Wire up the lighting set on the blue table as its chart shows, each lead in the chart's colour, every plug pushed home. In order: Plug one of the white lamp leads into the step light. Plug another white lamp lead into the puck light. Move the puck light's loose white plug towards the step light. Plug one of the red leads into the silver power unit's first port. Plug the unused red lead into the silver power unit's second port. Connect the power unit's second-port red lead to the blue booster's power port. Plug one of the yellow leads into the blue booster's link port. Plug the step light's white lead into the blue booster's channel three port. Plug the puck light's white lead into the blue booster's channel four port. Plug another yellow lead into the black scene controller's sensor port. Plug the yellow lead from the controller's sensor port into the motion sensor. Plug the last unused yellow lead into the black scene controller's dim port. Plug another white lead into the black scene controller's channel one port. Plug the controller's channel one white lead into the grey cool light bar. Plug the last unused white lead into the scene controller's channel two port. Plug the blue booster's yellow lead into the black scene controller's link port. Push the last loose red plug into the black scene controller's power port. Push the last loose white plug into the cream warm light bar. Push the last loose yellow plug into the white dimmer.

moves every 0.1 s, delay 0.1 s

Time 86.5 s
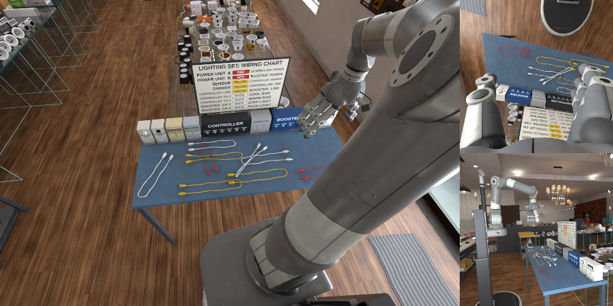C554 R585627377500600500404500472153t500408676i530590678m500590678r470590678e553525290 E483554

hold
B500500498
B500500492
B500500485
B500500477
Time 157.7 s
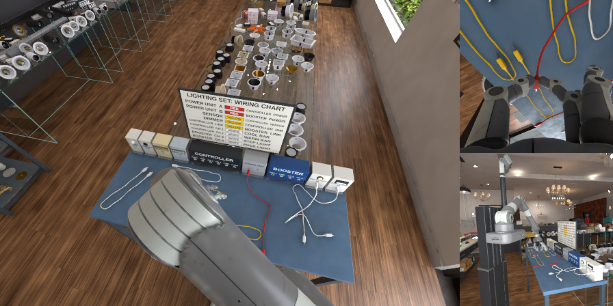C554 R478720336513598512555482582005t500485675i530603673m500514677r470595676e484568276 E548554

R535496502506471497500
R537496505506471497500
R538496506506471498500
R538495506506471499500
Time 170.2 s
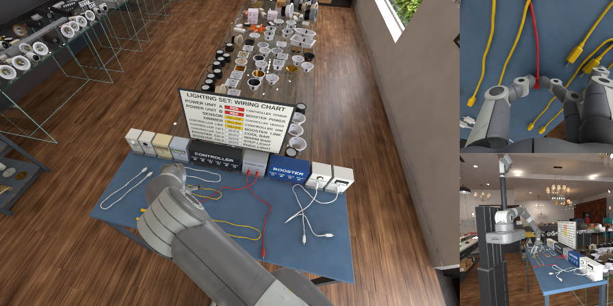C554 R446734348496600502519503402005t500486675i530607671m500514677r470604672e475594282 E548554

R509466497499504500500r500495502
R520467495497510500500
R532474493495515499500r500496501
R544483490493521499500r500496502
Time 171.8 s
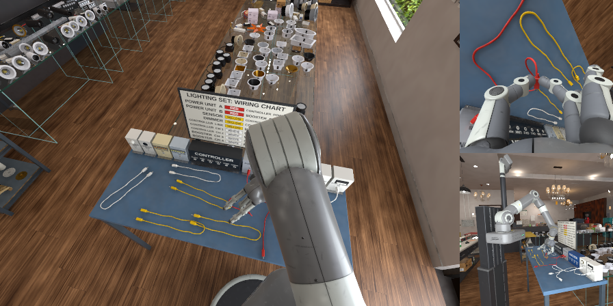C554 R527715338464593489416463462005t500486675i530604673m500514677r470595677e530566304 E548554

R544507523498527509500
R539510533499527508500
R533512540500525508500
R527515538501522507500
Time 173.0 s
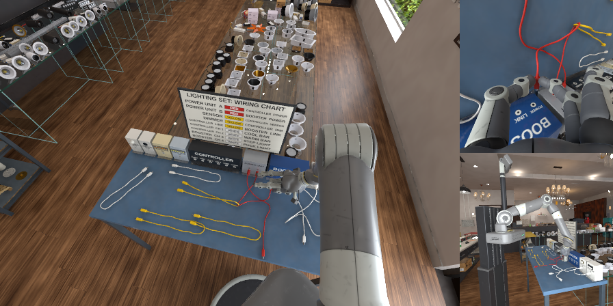C554 R554726363447583518419444519005t500486675i530604673m500514677r470595677e558583314 E548554

hold
Ri500506496r500510495
Rr500514492
Rr500514492
Ri500505496r500513491
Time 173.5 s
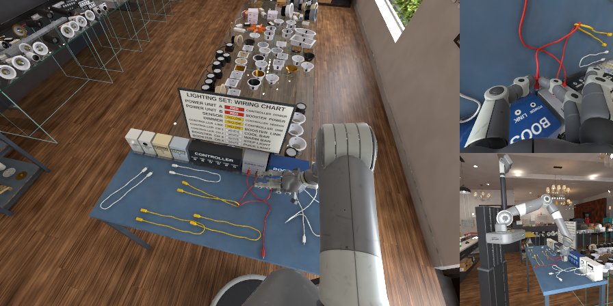C554 R554726363447583518419444519005t500486675i530605672m500514677r470604671e558583314 E548554

Ri500505496r500513491
Rr500513491
Rr500509493
Ri500506496r500508494
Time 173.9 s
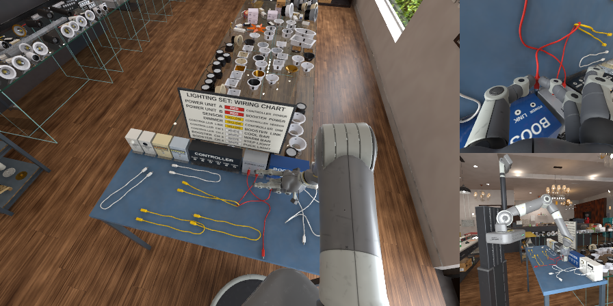C554 R554726363447583518419444519005t500486675i530605672m500514677r470621660e558583314 E548554

hold
hold
R503502510500500501500i500508495
R505505520i500508495
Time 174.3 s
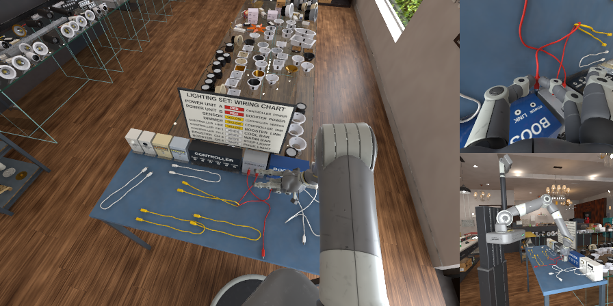C554 R554726364447583518419444519005t500486675i530607671m500514677r470625657e559584315 E548554

R507506524500500501500i500508494
R506505523500501501500i500509492
R505503516
R503501510i500507494
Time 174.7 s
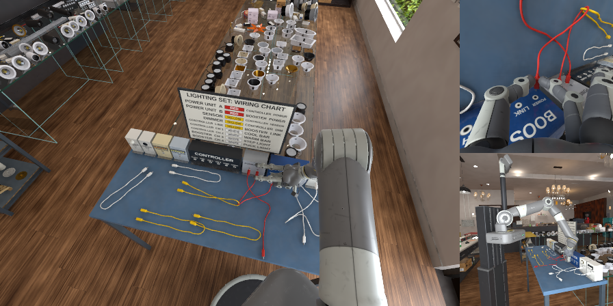C554 R557728374446582518420443520005t500486675i530615665m500514677r470625657e561591316 E548554

R502499507501500500500
R501499504
R501500503
R501500503
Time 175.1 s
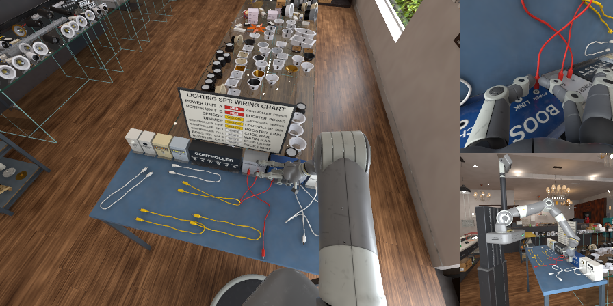C554 R557728376446582518420443519005t500486675i530617664m500514677r470625657e561592317 E548554

R501500504501500500500
R501500505
R501499505
hold
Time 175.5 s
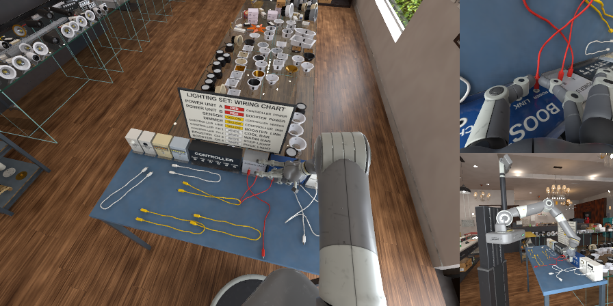C554 R558728378445582518420443519005t500486675i530617664m500514677r470625657e562592317 E548554

hold
hold
R501500505
R502500507501501500500
R502499509502501499500
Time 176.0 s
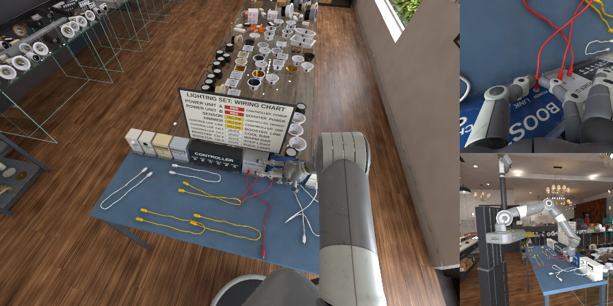C554 R558728378445582518420443519005t500486675i530617664m500514677r470625657e562593317 E548554

R502499510
R502499510
hold
R501500508
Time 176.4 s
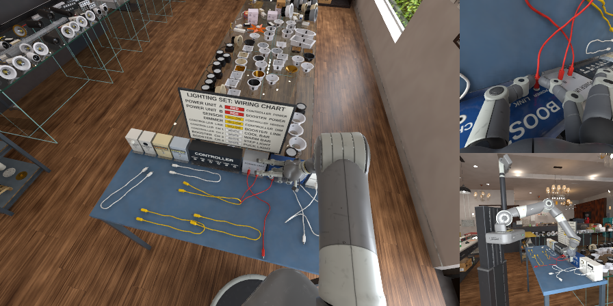C554 R558728380446582519420443518005t500486675i530617664m500514677r470625657e562593317 E548554

hold
R501500504
R500500501500500501500
hold
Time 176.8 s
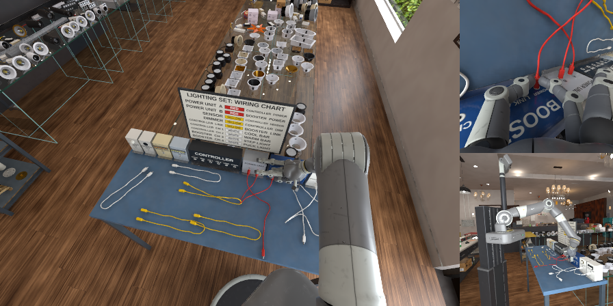C554 R558728379446582519420443518005t500486675i530617664m500514677r470625657e562593317 E548554

hold
R500500500t500516492i500505495m500475488r500501499
R500500500499500500500t500506498i500502498m500491497
Rt500499500i500501500m500501500r500501500
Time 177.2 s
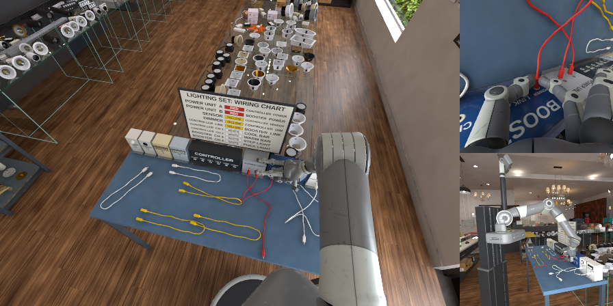C554 R558728379446582519420443519005t500486675i530617664m500514677r470625657e562593317 E548554

Rt500498500m500502500
Rt500497500i500502499m500503500
R500500499t500496500i500500501m500503500
R501496495t500492500i500504497m500506500
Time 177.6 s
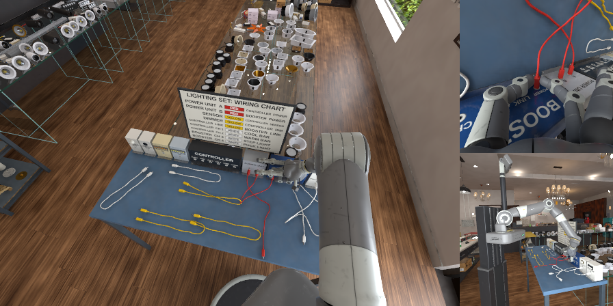C554 R558728379446582519420443519011t500483676i530618663m500518677r470625656e562593317 E548554

R502492489t500494500i500505496m500504500
R499488480500498499500i500507494m500502501r500500501
R493485474500496498500t500498500
R478487476499491497500
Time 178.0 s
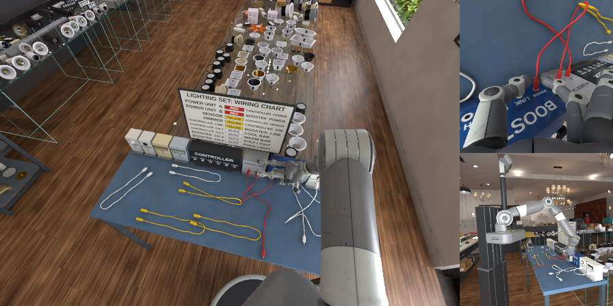C554 R558724372446582518419444517022t500477676i530622659m500522678r470626656e560584314 E548554

R462491482499485494500i500502498
R449495492499480492500
R440497499499477491500
R438499501500476490500
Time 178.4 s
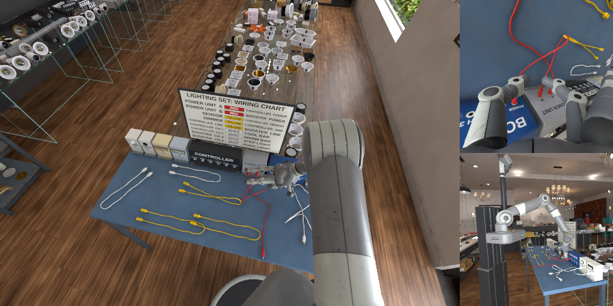C554 R540721366452587505413452497022t500476676i530624657m500521678r470624658e542579313 E548554

R438499501501477490500
R437498501502477490500
R436498501503476491500
R436499500504476491500
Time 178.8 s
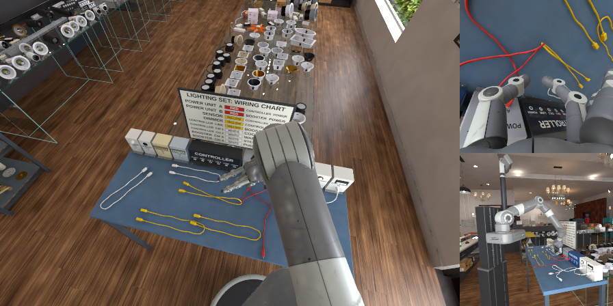C554 R512720366466594491414465463022t500476676i530625657m500521678r470624658e518581308 E548554

R438499500505477491500
R437498500506477492500
R437499499506477493500
R438499499507477493500
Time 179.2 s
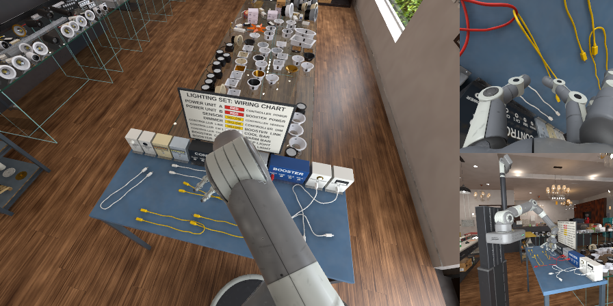C554 R484720366482598489430480432022t500476676i530625657m500521678r470624658e498586300 E548554

R438499499508477494500
R439499499509478495500
R441501499509478496500
R449504499508481497500
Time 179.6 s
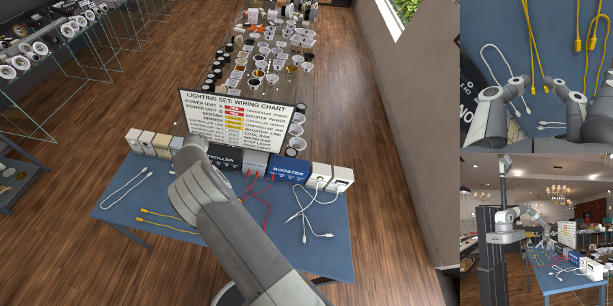C554 R457720366494600497457495410022t500476676i530625657m500521678r470624658e483594291 E548554

R461508499506485498500
R476509500504491499500
R489508500502496500500
R496505500
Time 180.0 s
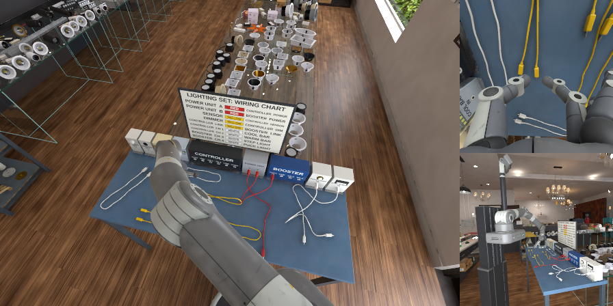C554 R442723366498600503476503403022t500476676i530625657m500521678r470624658e478602288 E548554

R499501500501500501500
R500499500
hold
R501501500
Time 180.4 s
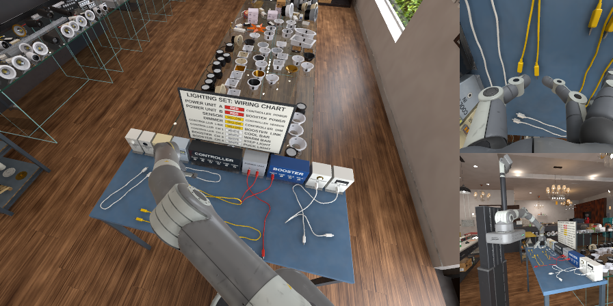C554 R441724366497600504477503403022t500476676i530625657m500521678r470624658e478602287 E548554

R502506500500498500500
R503512499500496500500
R504515499500495500500
R503515500500495500500
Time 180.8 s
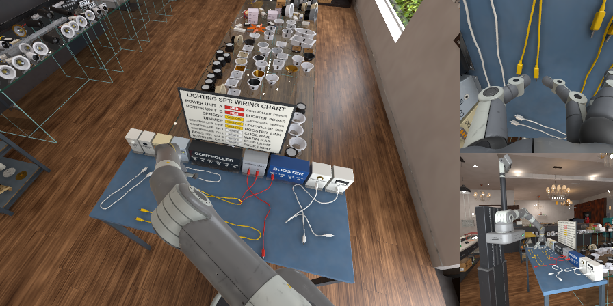C554 R442727366497600504481503402022t500476676i530625657m500521678r470624658e478604288 E548554

R502516500
R501516500
R501513499
R500508500
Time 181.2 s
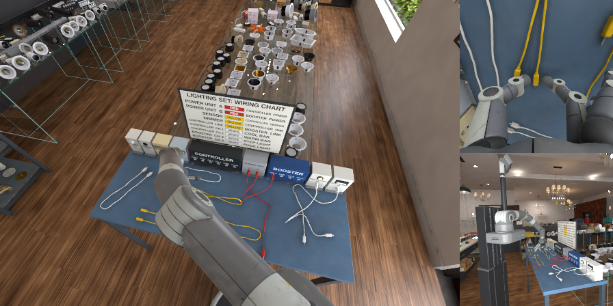C554 R443735366497600503484503401022t500476676i530625657m500521678r470624658e478609289 E548554

hold
hold
Rt500505500m500495500
hold
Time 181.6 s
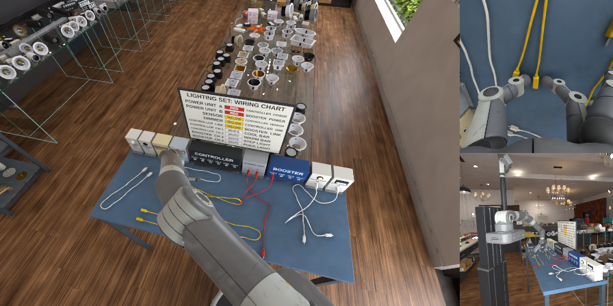C554 R442735366497600504484503401021t500477676i530625657m500521678r470624658e478610290 E548554

Rt500505500
Rt500505500m500496500
R501502500t500505500m500496500
Rt500505500m500496500
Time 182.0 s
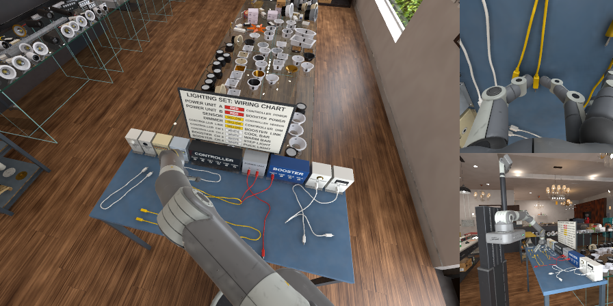C554 R442735366497600504484503401010t500483676i530625657m500516678r470624658e478610290 E548554

Rt500501500m500499500
Rt500508497i500497503m500487495r500499501
Rt500516492i500493506m500475487r500495504
Rt500522488m500466481r500491507
Ri500492506m500468483r500492507
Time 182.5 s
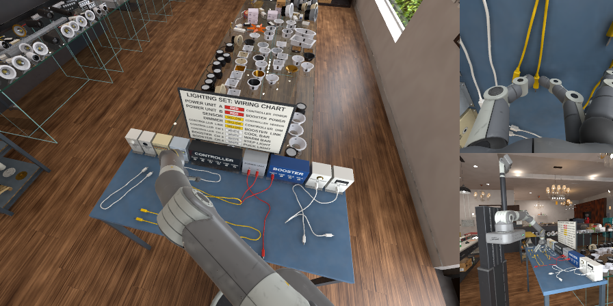C554 R442736366497600504484503401006t500485675i530621661m500513677r470621660e478610290 E548554

Rt500522489i500492506r500492506
Rt500521490i500492506r500492506
Ri500492505r500492505
Ri500492505r500492505
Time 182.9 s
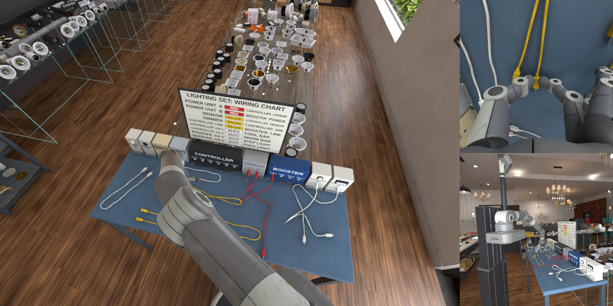C554 R442736366497600504484504401005t500485675i530612667m500513677r470611668e478610290 E548554

R501499499i500492505r500493504
R502494498i500492505r500493504
R505485498500501500500i500492504r500494503
R511476499500503500500
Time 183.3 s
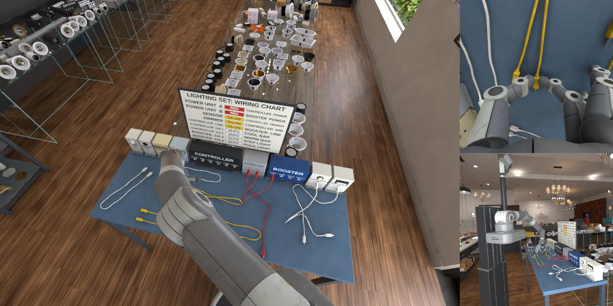C554 R443734366497600504484503401005t500485675i530602673m500513677r470602673e478606289 E548554

R518469498500505500500r500496502
R526464497500507500500i500496501r500496502
R533460496500509500500
R539459495499510500500
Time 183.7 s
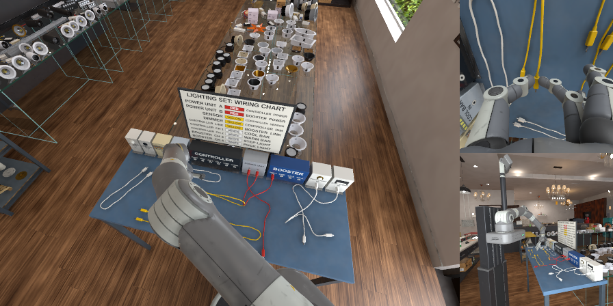C554 R453720365496600505475504403005t500485675i530596676m500513677r470597676e480589285 E548554

R542460495499511500500
R543461495499511499500
R544463494499511499500
R545467493499511499500
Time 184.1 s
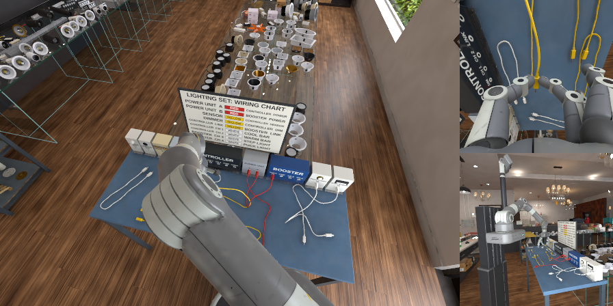C554 R471702362497600505459504409005t500485675i530594676m500513677r470596676e487570281 E548554

R548472492499511499500
R551477491499511499500
R553481491499511499500
R555485490499510500500
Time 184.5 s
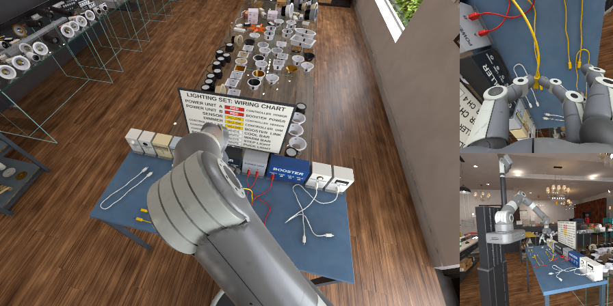C554 R493690358498600506444504417005t500485675i530594676m500513677r470596676e495558277 E548554

R555488489499510500500
R556488489500511499500
R555488488500510499500e522483499
R555489487499510499500
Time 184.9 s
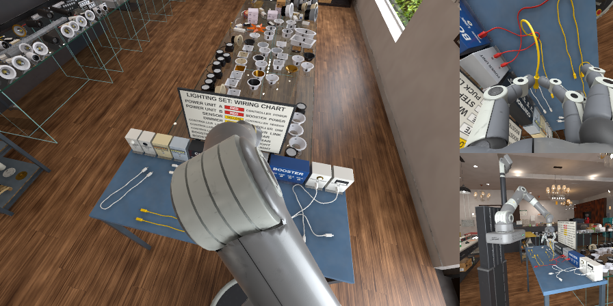C554 R517684353499600506432503427005t500485675i530594676m500513677r470596676e505549276 E548554

R555492486499511500500
R554495485500511500500
R554497483500510499500
R554500480499510499500
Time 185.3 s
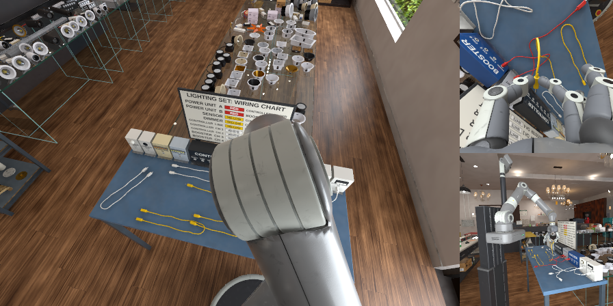C554 R542681347499600506421503439005t500485675i530594676m500513677r470596676e514544277 E548554

R554503479499510499500
R553504479500510500500
R553504478500511500500
R554503478500511499500
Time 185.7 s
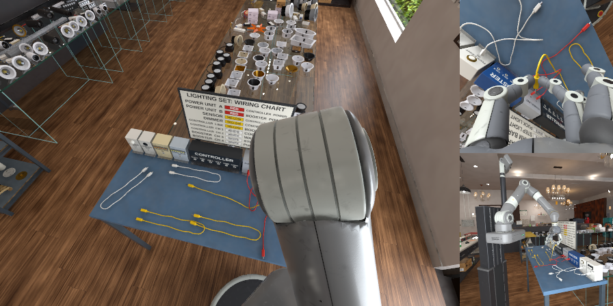C554 R566683337500600505412503452005t500485675i530594676m500513677r470596676e525542280 E548554

R553503479500510499500
R550504480500510500500
R545504481500509500500
R538503484499507499500
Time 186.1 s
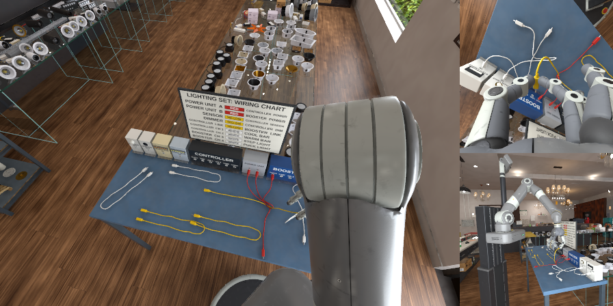C554 R589684328501600505406503467005t500485675i530594676m500513677r470596676e536543284 E548554

R528502488499505499500
R518501492500504499500
R510500496
R504500498
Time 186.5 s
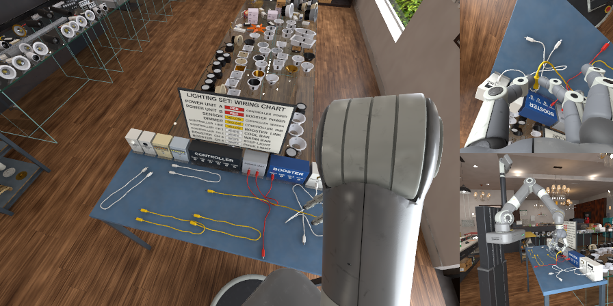C554 R600685323502600505403503474005t500485675i530594676m500513677r470596676e540544286 E548554

hold
hold
hold
hold
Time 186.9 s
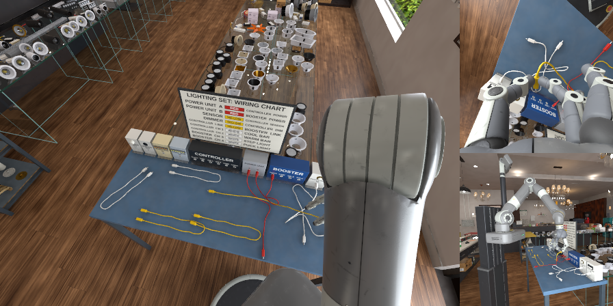C554 R601685323502600505403504474005t500485675i530594676m500513677r470596676e540544287 E548554

hold
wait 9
R507501500500501501500
R516503500499502503500
R529506501499503505500
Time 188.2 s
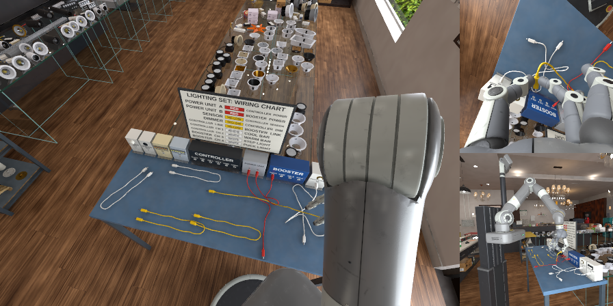C554 R603686323501600505403502475005t500485675i530594676m500513677r470596676e544545289 E548554

R541507503499504506500
R551509502499505507500
R554511502499506507500
R544513503499507508500
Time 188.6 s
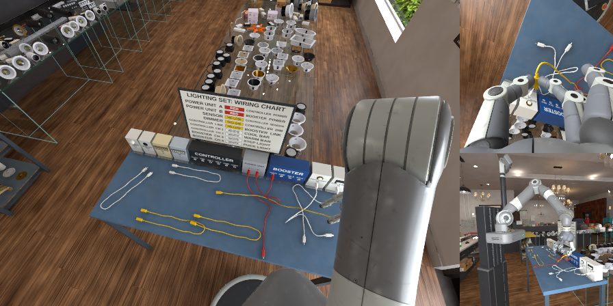C554 R622689324492600502402493482005t500485675i530594676m500513677r470596676e562555297 E548554

R528514506500507508500
R503516509500507508500
R480518511500507508500
R463520513500506507500
